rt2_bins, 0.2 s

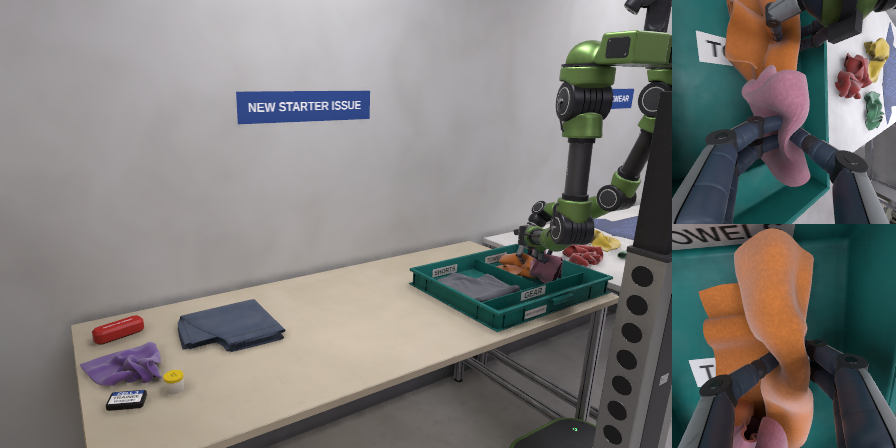R 529 -187 46, 8 -4 -100, 0 -100 4, 10, tips 0 -11 142, 12 16 147, -12 16 146. L 372 -114 131, 26 -59 -77, -15 -81 57, 5, tips 0 13 144, 12 -10 144, -12 -10 144. Base. Camera -822 1582 815, 83 -48 -28, -50 -86 0

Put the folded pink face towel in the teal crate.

0 128 124 128 113 130 129 255 128 128 128 128 128 128 128 127 128 128 124 127 128 128 128 255 128 128 128 128 128 128 128 128 128 128 128 128
